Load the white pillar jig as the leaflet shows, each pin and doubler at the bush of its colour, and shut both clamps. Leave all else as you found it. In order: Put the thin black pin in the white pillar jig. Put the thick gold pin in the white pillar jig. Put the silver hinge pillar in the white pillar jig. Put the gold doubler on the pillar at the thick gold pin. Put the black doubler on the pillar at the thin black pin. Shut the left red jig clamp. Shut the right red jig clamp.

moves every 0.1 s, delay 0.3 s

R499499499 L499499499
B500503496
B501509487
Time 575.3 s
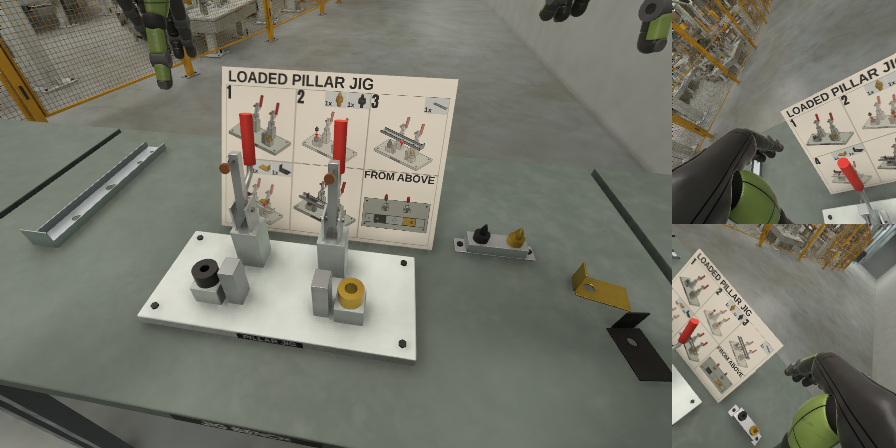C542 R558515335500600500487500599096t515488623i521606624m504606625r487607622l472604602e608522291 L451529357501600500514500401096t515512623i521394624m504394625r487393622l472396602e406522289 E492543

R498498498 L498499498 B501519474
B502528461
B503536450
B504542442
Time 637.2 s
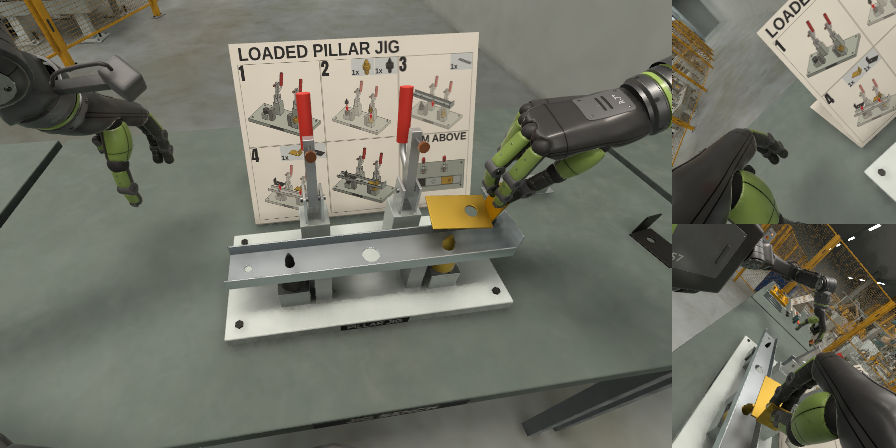C547 R548566322467594509406469484000t516540624i524553625m507553625r490543556l478542551e624548265 L435570341500600500499500400077t515499624i524407625m506407626r490460566l479461560e374540273 E511547

hold
R501499499500500500500
hold
hold
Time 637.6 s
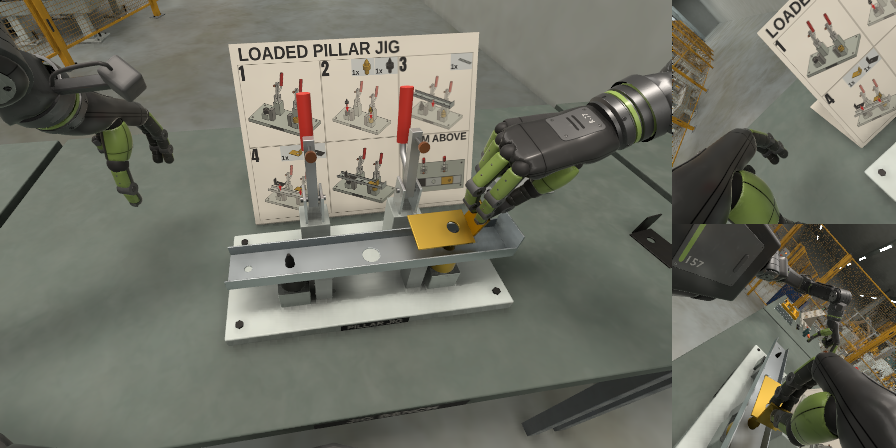C547 R546569321466594508408468478000t516540624i524553625m507553625r490543556l478542551e624549267 L435570341500600500499500400077t515499624i524407625m506407626r490460566l479461560e374540273 E511547

R501500499 L501499498
hold
hold
R501499499 L501499499
R502500499501501500500
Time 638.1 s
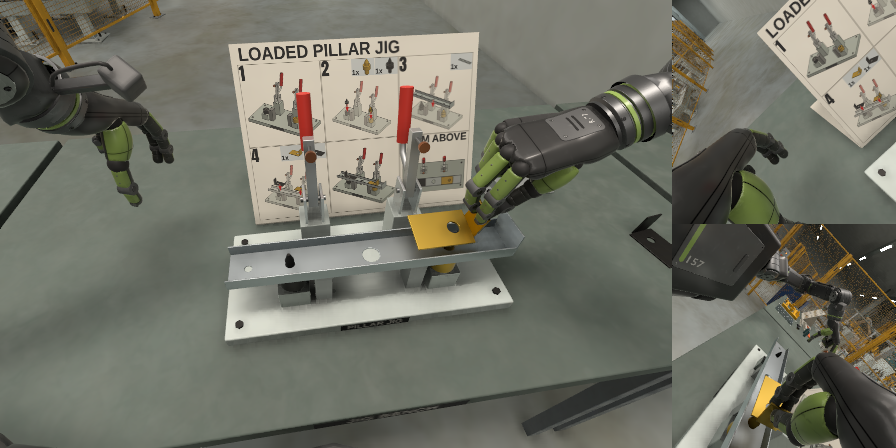C547 R546569321466594507408468478000t516540624i524553625m507553625r490543556l478542551e624549267 L435570341500600500499500400077t515499624i524407625m506407626r490460566l479461560e374540273 E511547

R502502499501502500500
R502504499500503500500
R501505499500503500500
R501504499
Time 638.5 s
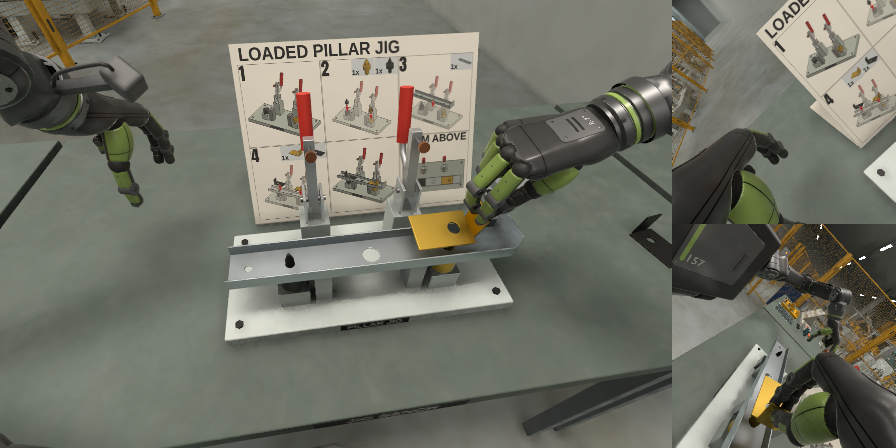C547 R546569321466594509407468479000t516540624i524553625m507553625r490543556l478542551e624550266 L435570341500600500499500400077t515499624i524407625m506407626r490460566l479461560e374540273 E511547

R502504499500502500500
R501504498
R501504498
R500504498
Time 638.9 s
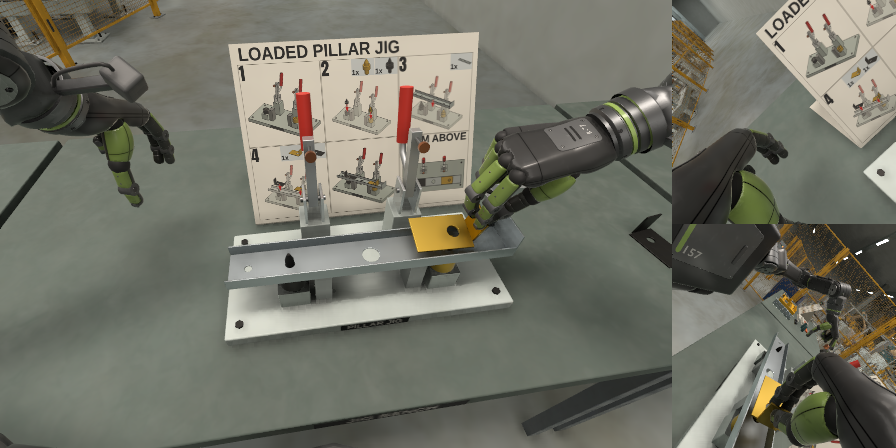C547 R547572322466594510407468482000t516540624i524553625m507553625r490543556l478542551e625551264 L435570341500600500499500400077t515499624i524407625m506407626r490460566l479461560e374540273 E511547

R500504498499500500500
R500504499498500499500
R500504500497500499500
R499503501494500498500
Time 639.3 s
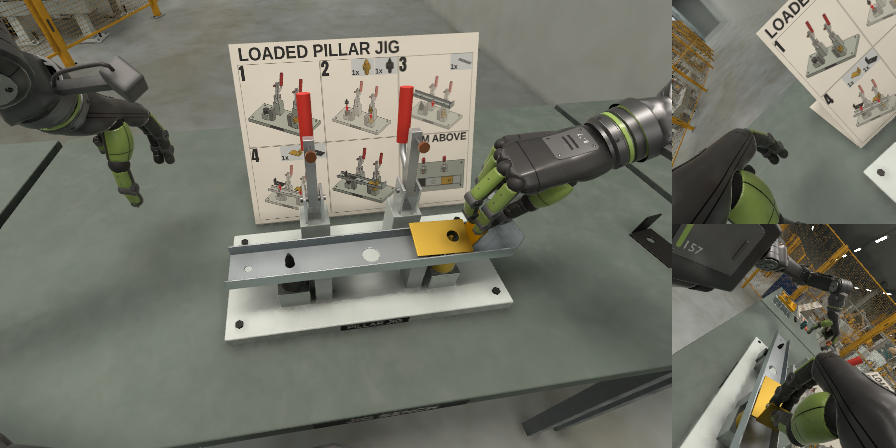C547 R547574321467594510407469484000t516540624i524553625m507553625r490543556l478542551e625552264 L435570341500600500499500400077t515499624i524407625m506407626r490460566l479461560e374540273 E511547

R499503503492500497500
R499502504491500496500
R499502504491500496500
R499502503492500497500
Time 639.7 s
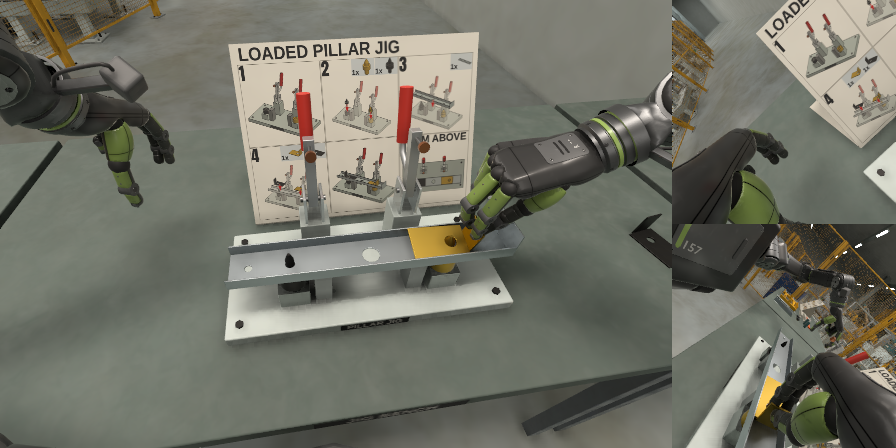C547 R547577322469595503406470486000t516540624i524553625m507553625r490543556l478542551e623552267 L435570341500600500499500400077t515499624i524407625m506407626r490460566l479461560e374540273 E511547

R499502502493500498500
hold
hold
R501499499
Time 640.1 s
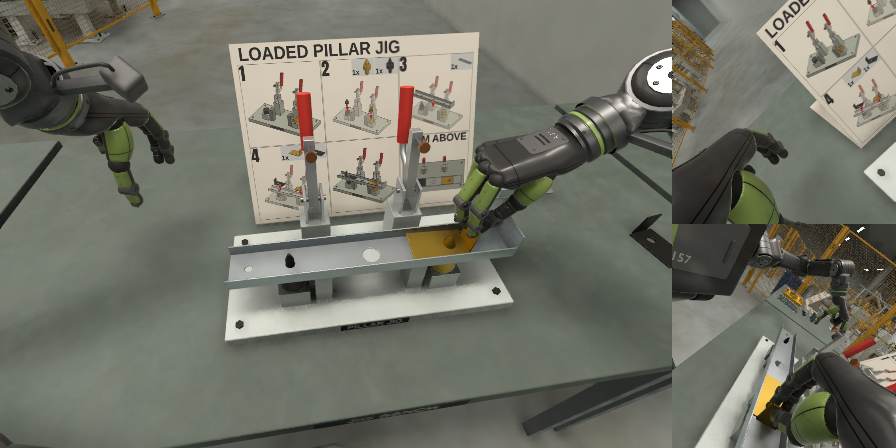C547 R546578323474596490404473490000t516540624i524553625m507553625r490543556l478542551e620551273 L435570341500600500499500400077t515499624i524407625m506407626r490460566l479461560e374540273 E511547

hold
hold
hold
hold
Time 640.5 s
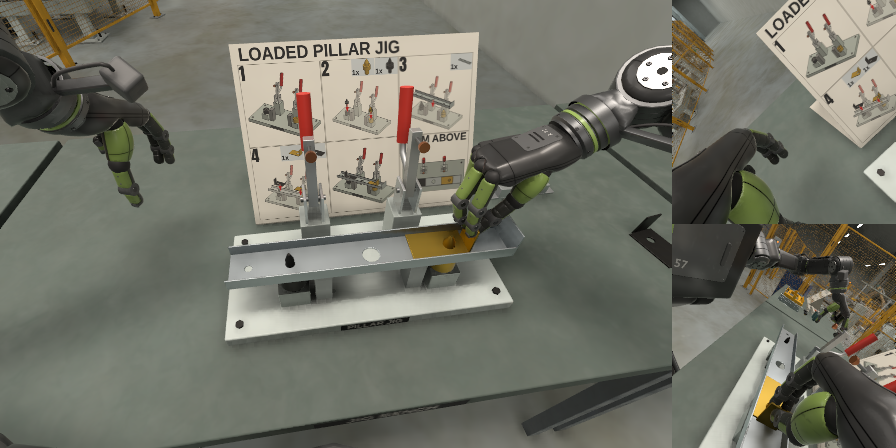C547 R546578323475596488404473490000t516540624i524553625m507553625r490543556l478542551e619551273 L435570341500600500499500400077t515499624i524407625m506407626r490460566l479461560e374540273 E511547

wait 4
Rt502510497i498494498m499494497
R501501499t500501500i500499500m500499500
Rt500498500i500502500m500502500
Rt500496500i500504500m500504500
R500501499t500491500i501512501m500509500r500499502l500499501
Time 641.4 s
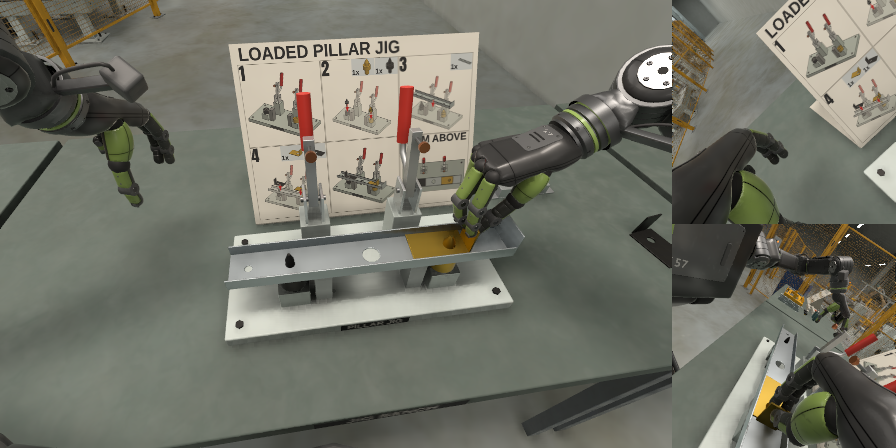C547 R546578323474596488404473490000t516540624i524554626m507554625r490543556l478542551e620551273 L435570341500600500499500400077t515499624i524407625m506407626r490460566l479461560e374540273 E511547

Rt499487500i500514499m500512500r500498504l500499503
Rt499491500i500509499m500509500l500499504
Ri499503499r500499506l501498506
Rm499501500r500499505
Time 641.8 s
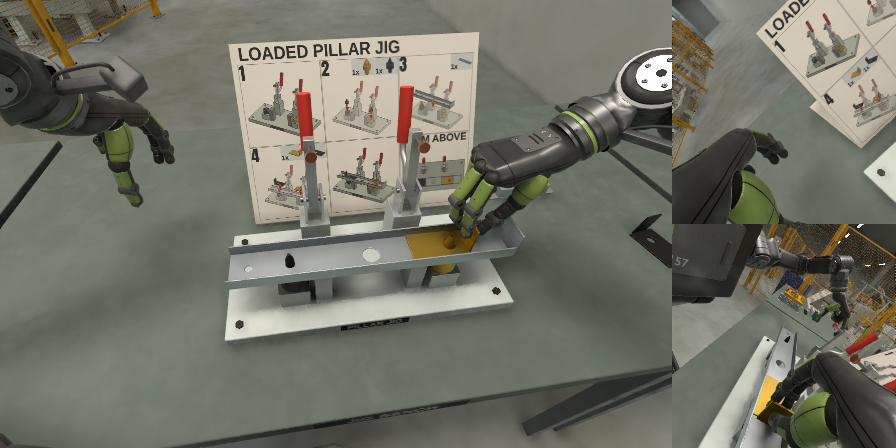C547 R546578323475596488404473490017t516531624i525564626m507563625r490542557l478541552e619551273 L435570341500600500499500400077t515499624i524407625m506407626r490460566l479461560e374540273 E511547

Rr500500504l501500502
Rl500500502
Rr500500502
R501495499
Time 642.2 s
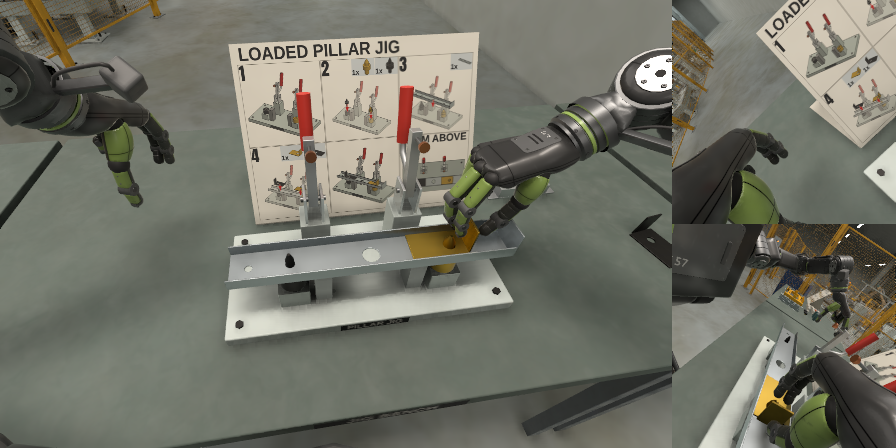C547 R546578323474596488404473490026t515527624i524567625m506567625r490541564l479540558e619551273 L435570341500600500499500400077t515499624i524407625m506407626r490460566l479461560e374540273 E511547

R501487499
R507479500500502499500
R520474504500506499500
R535480508501510498500
R548493511502516497500e514495478
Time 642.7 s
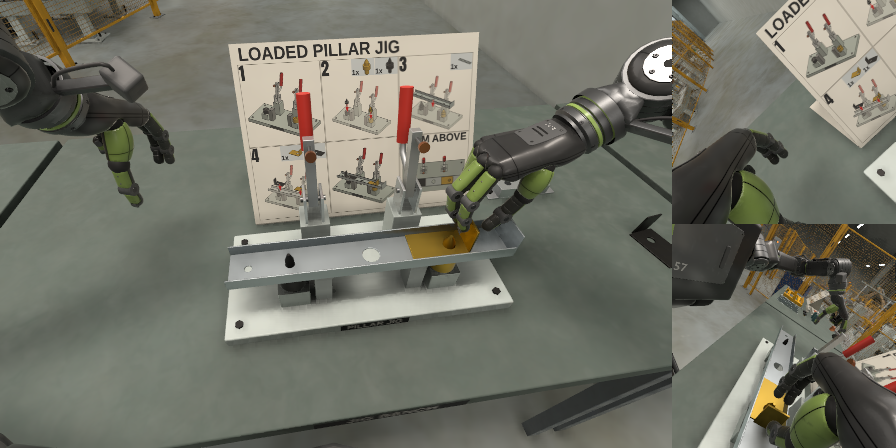C547 R547573324475596489404474491025t515527624i524567625m506567625r490541565l478540559e620549273 L435570341500600500499500400077t515499624i524407625m506407626r490460566l479461560e374540273 E511547

R554505513502521496500e516496473
R555511513502522496500
R555514514501523495500
R554514514501524494500
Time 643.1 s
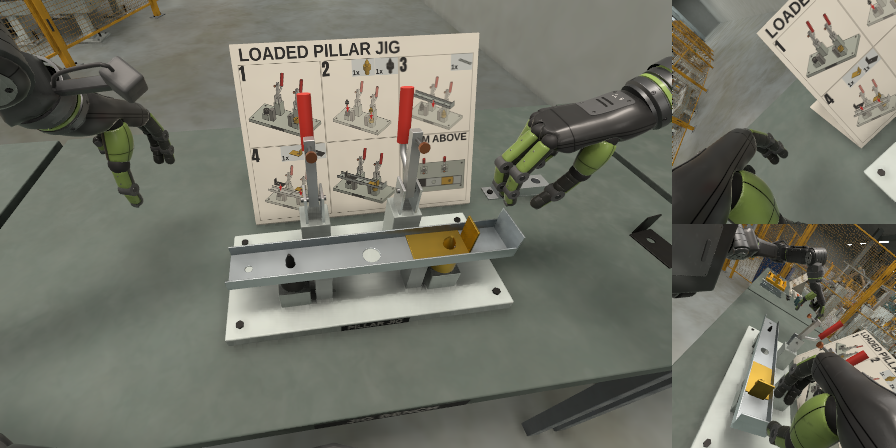C547 R566570329477597496403478513025t515527624i524567625m506567625r490541565l478540559e625546264 L435570341500600500499500400077t515499624i524407625m506407626r490460566l479461560e374540273 E511547

R553515514501524494500
R553516514500523494500e506501482
R552516513500523494500e504498489
R550514513500523495500
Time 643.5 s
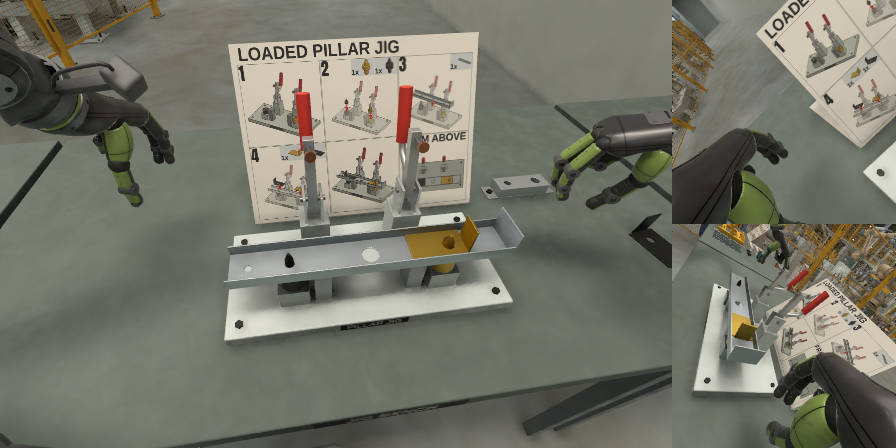C547 R591576336485599504413485547025t515527624i524567625m506567625r490541565l478540559e630548254 L435570341500600500499500400077t515499624i524407625m506407626r490460566l479461560e374540273 E511547

R550514513499523495500
R548514514499522495500
R546514514498522495500
R546513514498522495500
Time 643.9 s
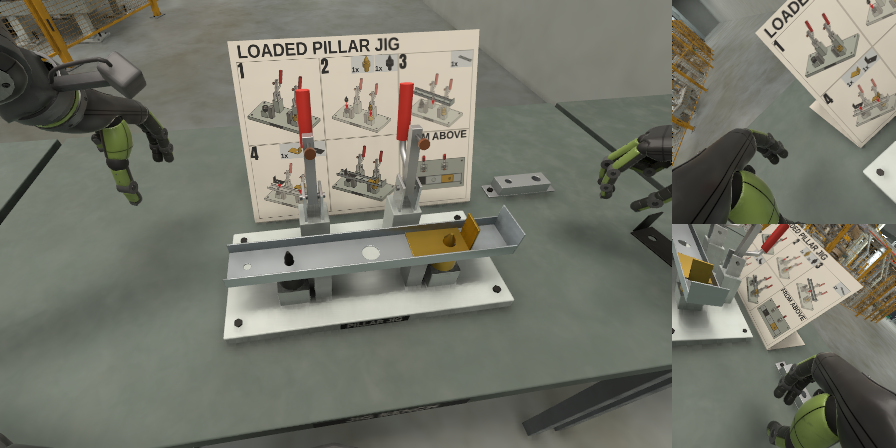C547 R614583342494600506434492574025t515527624i524567625m506567625r490541565l478540559e631548250 L435569341500600500499500400077t515499624i524407625m506407626r490460566l479461560e374540273 E511547

R541511512498520495500
R533509509498517496500e497496509
R522506506499512497500
R509501503
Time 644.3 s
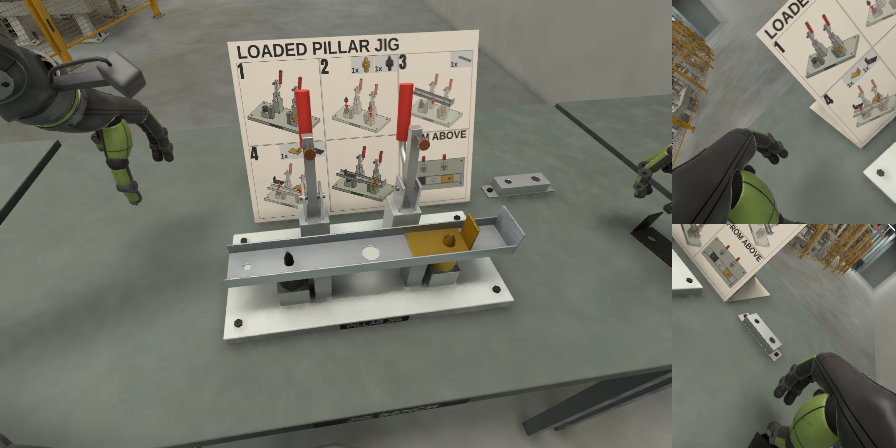C547 R635589348503600503461498592025t515527624i524567625m506567625r490541565l478540559e630548253 L435569341500600500499500400077t515499624i524407625m506407626r490460566l479461560e374540273 E511547

R501500500500501499500
hold
hold
hold
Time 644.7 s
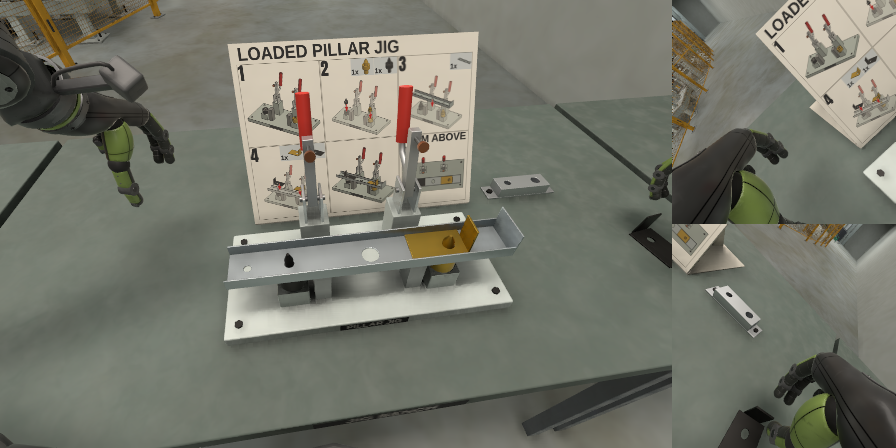C547 R641592350505600501471500596025t515527624i524567625m506567625r490541565l478540559e629548255 L435570341500600500499500400077t515499624i524407625m506407626r490460566l479461560e373540273 E511547

hold
R498498500
hold
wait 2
R499510498
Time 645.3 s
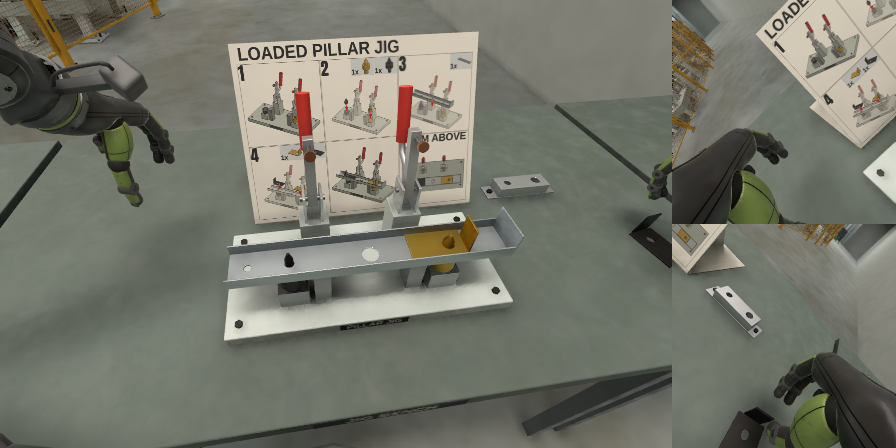C547 R640592350506600502471500596025t515527624i524567625m506567625r490541565l478540559e629548255 L435570341500600500499500400077t515499624i524407625m506407626r490460566l479461560e373540273 E511547

R499521498500501501500
R500522498
R500515499
R499508499
R499502499
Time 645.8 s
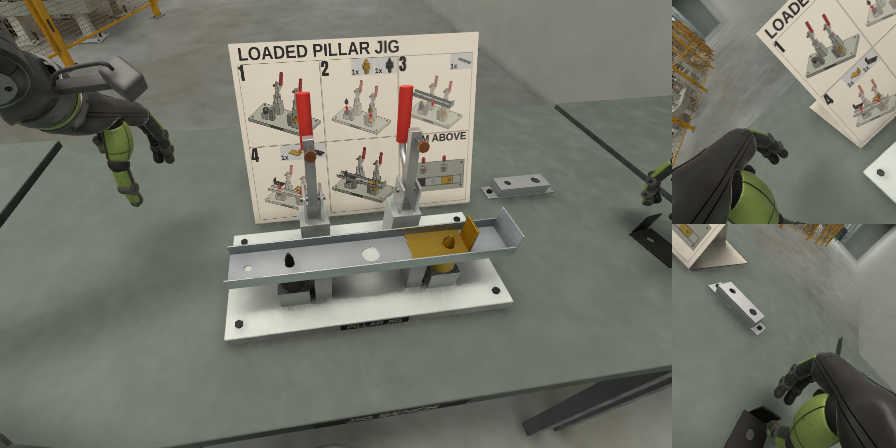C547 R640598350505600501472500596025t515527624i524567625m506567625r490541565l478540559e629551254 L435570341500600500499500400077t515499624i524407625m506407626r490460566l479461560e374540273 E511547

hold
Rt500504500i500495500m500495500
hold
Rt500504500i500495500m500495500
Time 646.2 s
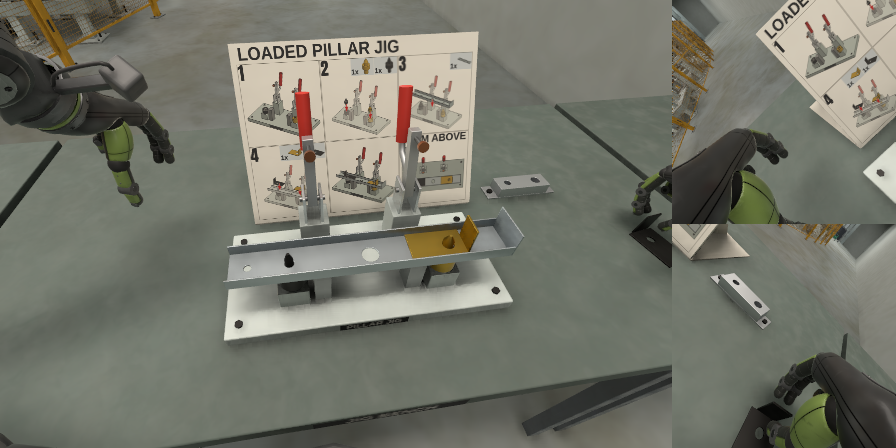C547 R640601350505600501472500596025t515527624i524567625m506567625r490541565l478540559e629552254 L435570341500600500499500400077t515499624i524407625m506407626r490460566l479461560e374540273 E511547

Rt500503500i500495500m500495500
Rt500503500i500495500m500495500
Rt500503500i500495500m500495500
Rt500504500i500495500m500495500
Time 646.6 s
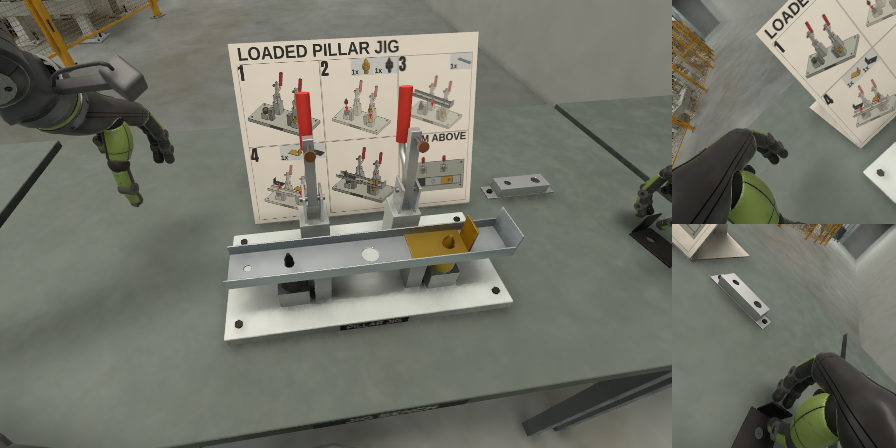C547 R640601350505600501472500596015t515531624i524561625m506561625r490541565l478540559e629552254 L435570341500600500499500400077t515499624i524407625m506407626r490460566l479461560e374540273 E511547

Ri500495500m500495500
Rt500504500i500494500m500495500
Rt500504501m500495500
Rt500504500
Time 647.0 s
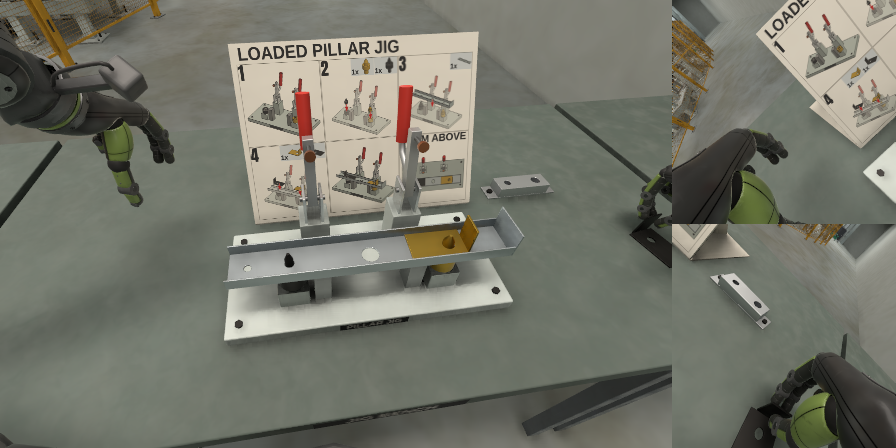C547 R640601350505600501472500596005t515535624i524555626m506555626r490541565l478540559e629552254 L435570341500600500499500400077t515499624i524407625m506407626r490460566l479461560e373540273 E511547

Rt500503499i499496499m500498499
Rt501512495i498493497m500495496r500500498l501500499
Rt502519492i497490495m499491494r500500497l501500497
Rt502521491i497490495
Ri497489496m499490496r500500497
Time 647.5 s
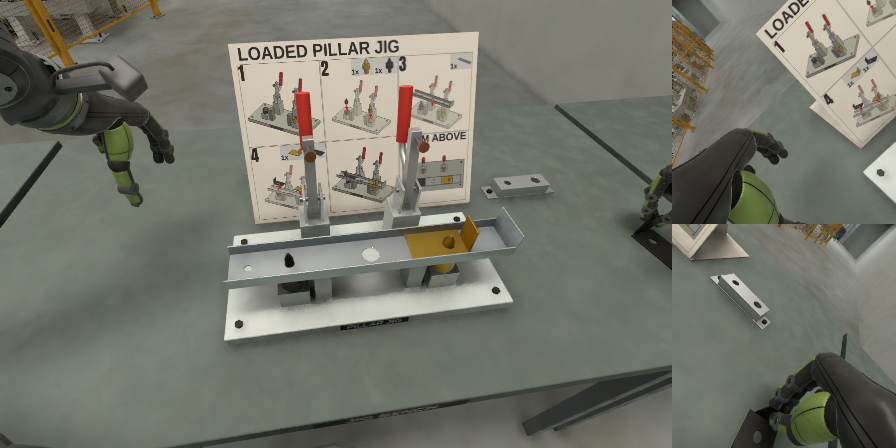C547 R640601350505600501472500596000t515537625i524552626m506552626r490541565l478540559e629552254 L435570341500600500499500400077t515499624i524407625m506407626r490460566l479461560e374540273 E511547

R499497499m499490495r500500497l500500498
R499495499l500501498
R500489499r499500497l501501498
R499482499t503521491m501491495l500501498
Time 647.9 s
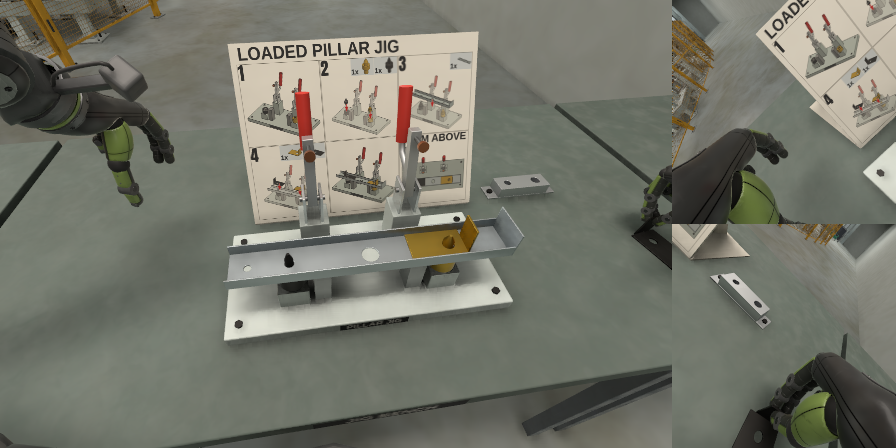C547 R640601350505600501472500596000t515538624i523551626m506551625r491540562l479540556e629552254 L435570341500600500499500400077t515499624i524407625m506407626r490460566l479461560e373540273 E511547

R496474498r500501497l500501498
R491469497499498499500
R473469492499494498500m498492496r500501498l500501498e502488494
R454473487499490498500e503488488
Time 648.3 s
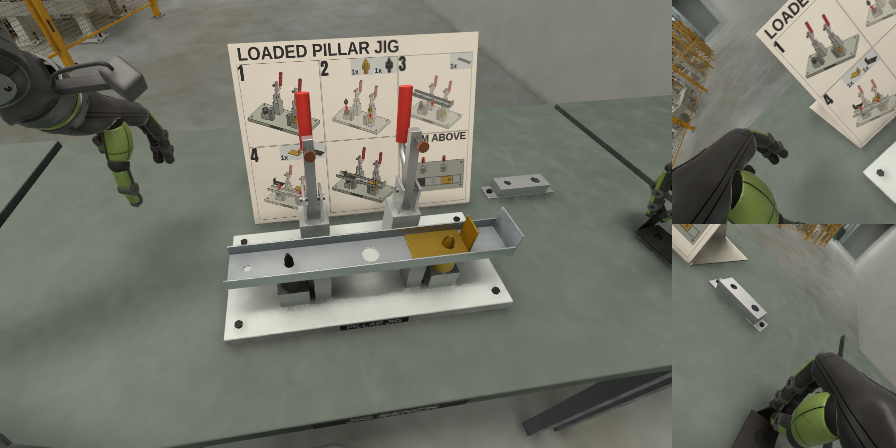C547 R640596350505600502472500596000t515538624i523550626m506550625r490540559l479541553e629550254 L435570341500600500499500400077t515499624i524407625m506407626r490460566l479461560e373540273 E511547

R447474484499488498500e503491487
R445475484499487498500r500502499e501492494
R445474485500487497500e500490497
R445477484499487497500e499492500
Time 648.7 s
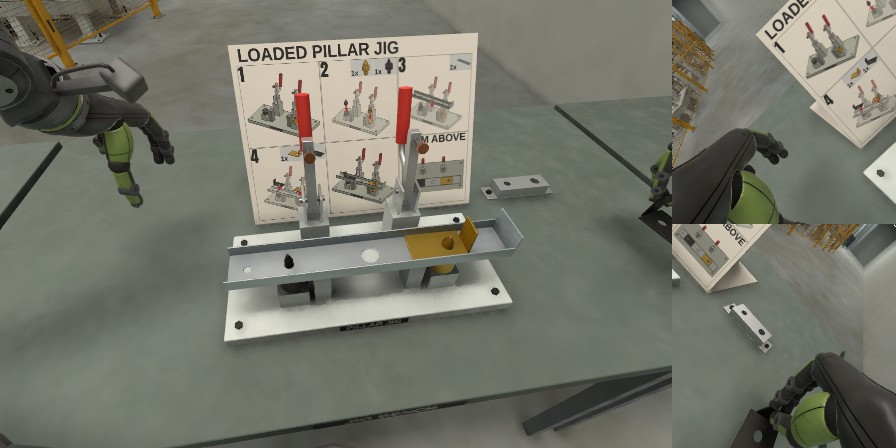C547 R626583346507600501462502592000t515538624i523551626m505551625r490541556l478542551e631545250 L435570341500600500499500400077t515499624i524407625m506407626r490460566l479461560e373540273 E511547

R444476484499487498500e497489505
R444478484499487498500
R444480484500487498500
R444481483500487498500
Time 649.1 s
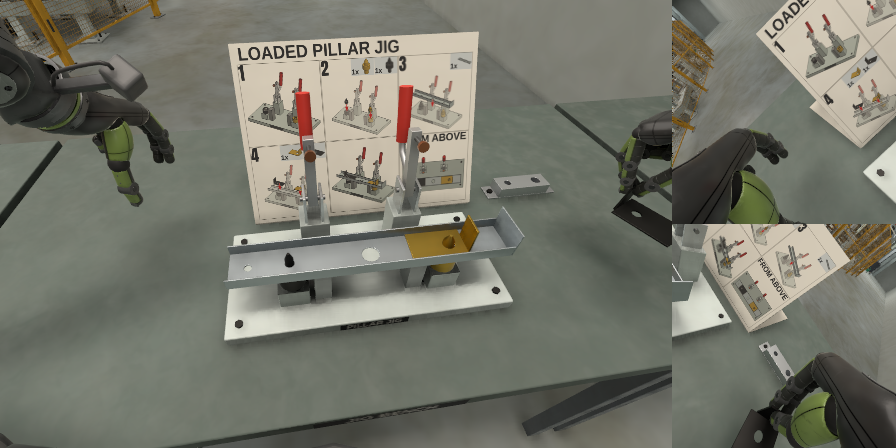C547 R602574339511599503445504583000t515538624i523551626m505551625r490543556l478542551e630541250 L435570341500600500499500400077t515499624i524407625m506407626r490460566l479461560e374540273 E511547

R444483483500487498500
R443485483500487498500e489484518
R443488482500486497500
R444490482501486497500
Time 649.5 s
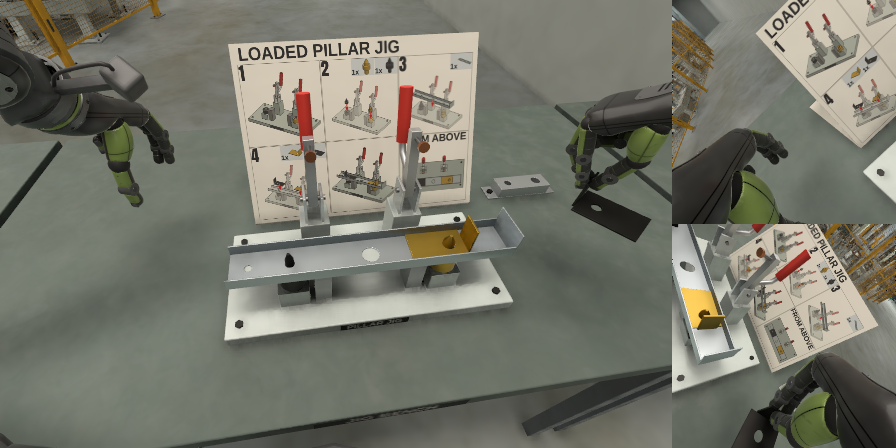C547 R578565333514599506430506571000t515538624i523551626m505551625r490543556l478542551e627536255 L435570341500600500499500400077t515499624i524407625m506407626r490460566l479461560e374540273 E511547

R444492483501487498500t502521492
R443494483501486498500e478483526
R444497483501486498500
R446499484501486498500
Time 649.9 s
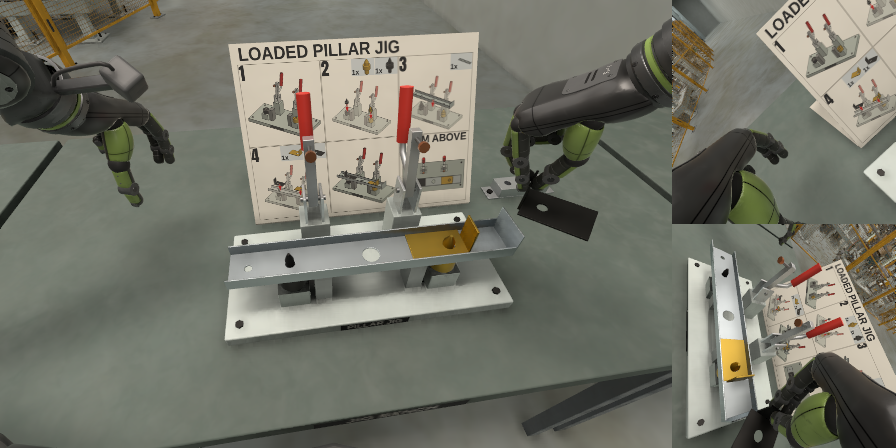C547 R553560326517598510417509555000t515538624i523551626m505551625r490543556l478542551e620530266 L435570341500600500499500400077t515499624i524407625m506407626r490460566l479461560e374540273 E511547

R448501486502486498500
R448503488502486498500e467488527
R450505489502487498500e465489525
R451507489502487499500e462494525
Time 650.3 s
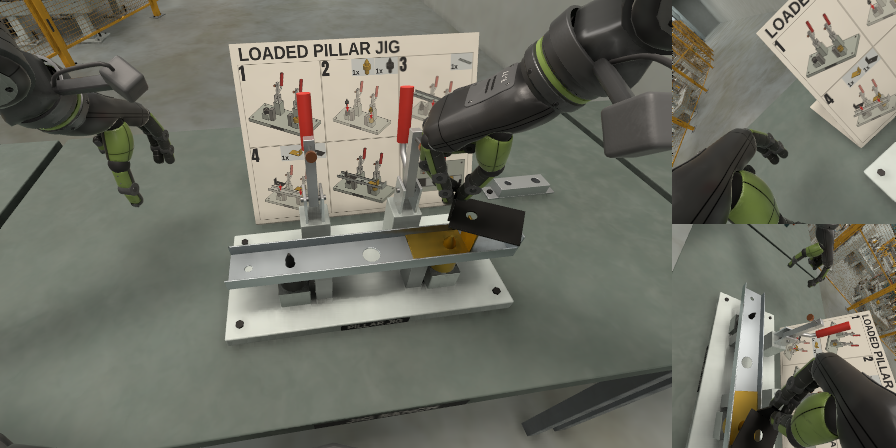C547 R528560319518597516407512535000t515538624i523551626m505551625r490543556l478542551e608523278 L435570341500600500499500400077t515499624i524407625m506407626r490460566l479461560e374540273 E511547

R452509491502486499500e462498524
R453510493502486499500e460499522
R454512493502486499500e459501520
R455512493503486499500
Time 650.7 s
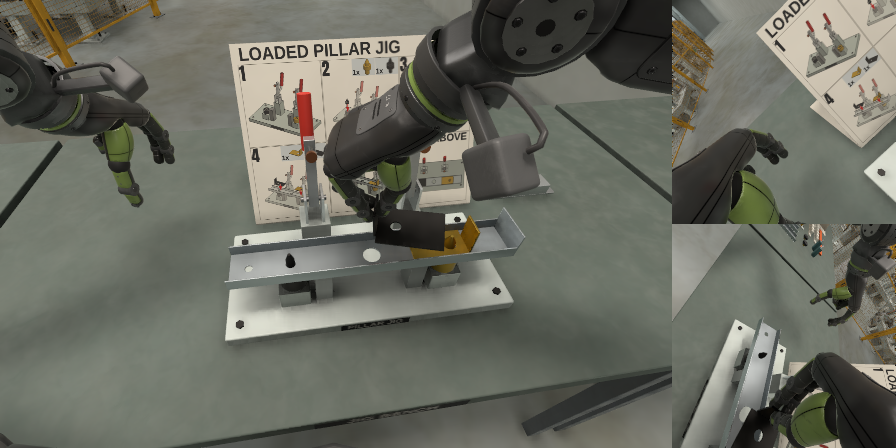C547 R505563315517596522402514516000t515538624i523551626m505551625r490543556l478542551e592520289 L435570341500600500499500400077t515499624i524407625m506407626r490460566l479461560e374540273 E511547

R462510494503489499500
R472507495502491500500t501521491
R486503497501495500500
R497500498
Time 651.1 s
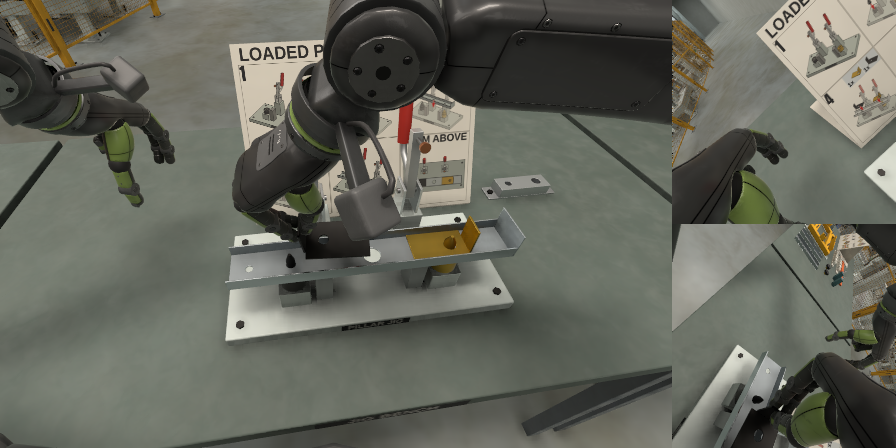C547 R484568312514595529401516496000t515538624i523551626m505551625r490543556l478542551e574521297 L435570341500600500499500400077t515499624i524407625m506407626r490460566l479461560e374540273 E511547

hold
hold
hold
hold
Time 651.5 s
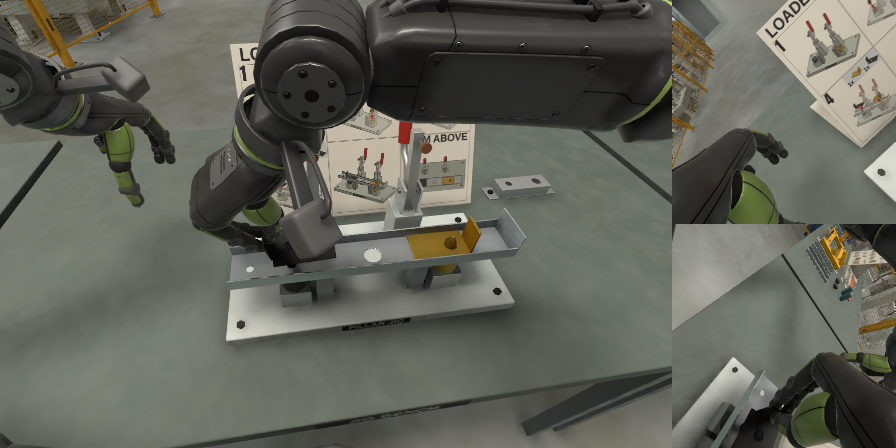C547 R479570312513594530402516490000t515538624i523551626m505551625r490543556l478542551e571522298 L436570341500600500499500400077t515499624i524407625m506407626r490460566l479461560e374540273 E511547

hold
R502499499
hold
hold
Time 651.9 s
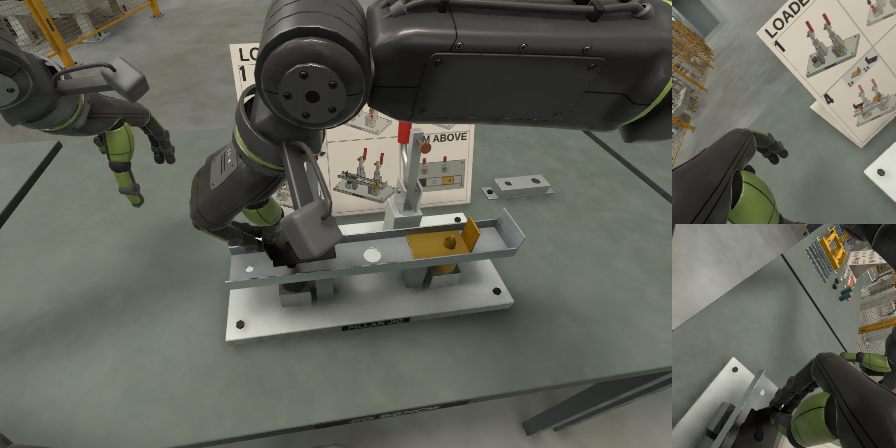C547 R479570312513594530402516490000t515538624i523551626m505551625r490543556l478542551e571522298 L436570341500600500499500400077t515499624i524407625m506407626r490460566l479461560e374540273 E511547

hold
R501499498500500501500
R500502498500500502500
R500504498499499503500
R500504498
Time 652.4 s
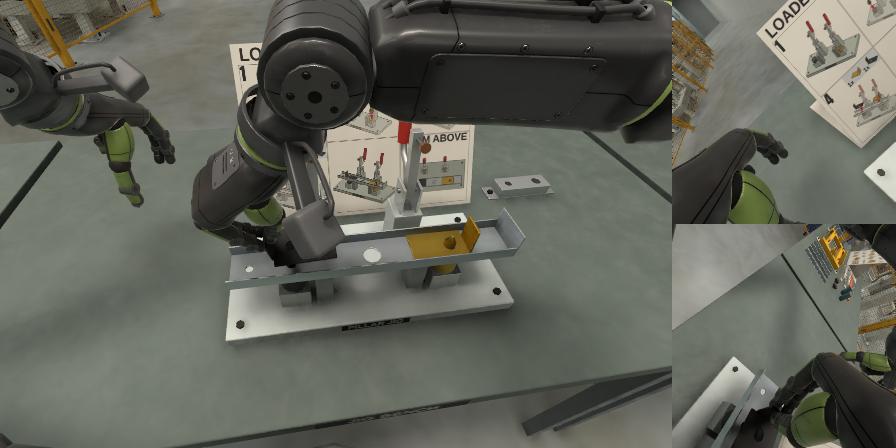C547 R479570312512594530402516490000t515538624i523551626m505551625r490543556l478542551e571522298 L436570341500600500499500400077t515499624i524407625m506407626r490460566l479461560e374540273 E511547

R501504498
R501504498
R501504498
R501504498499500500500
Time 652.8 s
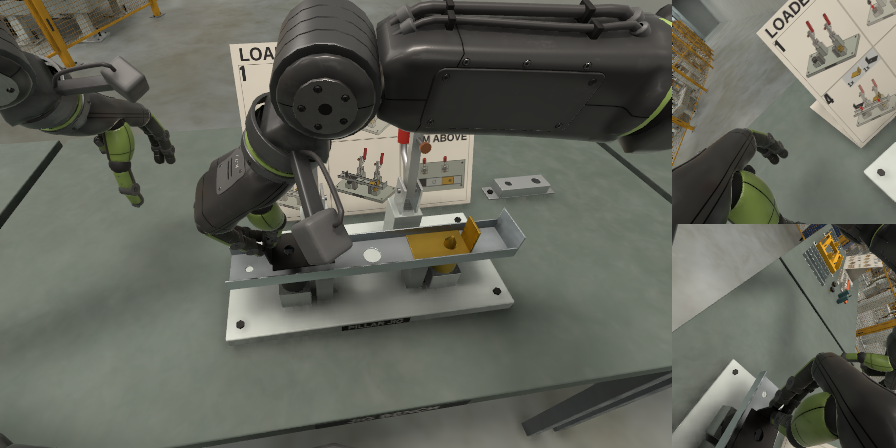C547 R478572311509595529401513489000t515538624i523551626m505551625r490543556l478542551e572525298 L436570341500600500499500400077t515499624i524407625m506407626r490460566l479461560e374540273 E511547

R501504498497500500500
R501504499496500501500
R501503501494500501500
R501502503491500501500
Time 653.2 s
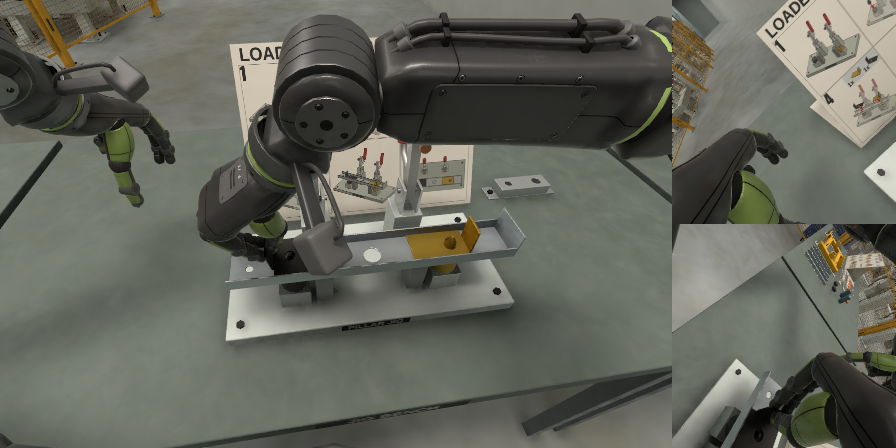C547 R479574311509596528401513489000t515538624i523551626m505551625r490543556l478542551e573526299 L436570341500600500499500400077t515499624i524407625m506407626r490460566l479461560e374540273 E511547

R501501504490500501500e496511504
R501502504490500500500e496508503
R500502503491499500500
R501501501493499500500
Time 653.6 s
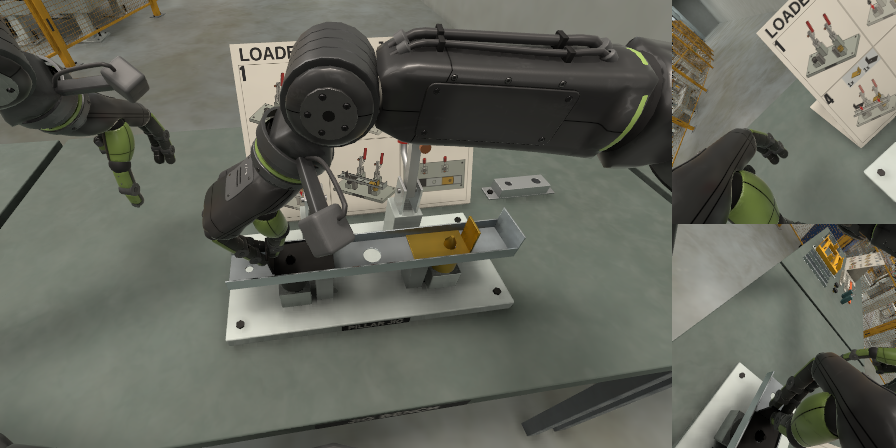C547 R479576312508598517401510487000t514538624i523551626m505551625r490543556l478542551e573531301 L436570341500600500499500400077t515499624i524407625m506407626r490460566l479461560e374540273 E511547

R501500500t501521491m501493496
hold
hold
R501501499t500515495i498492497m499495498
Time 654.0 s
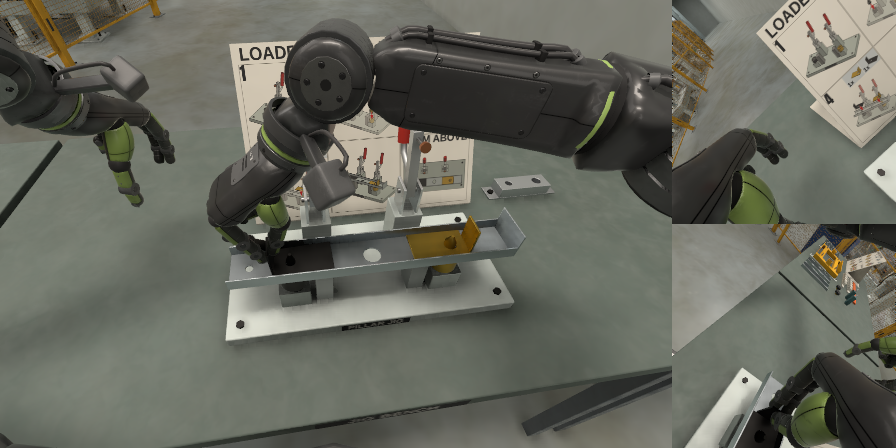C547 R479577313508600505401508485000t514538624i523550626m505551625r490543556l478542551e571534302 L436570341500600500499500400077t515499624i524407625m506407626r490460566l479461560e374540273 E511547

Rt500504498i500498499m499498499
Rt500499500i500501500m500501500
Rt500497500i500504500m500504500
R501500499t500496500i500507500m500507500
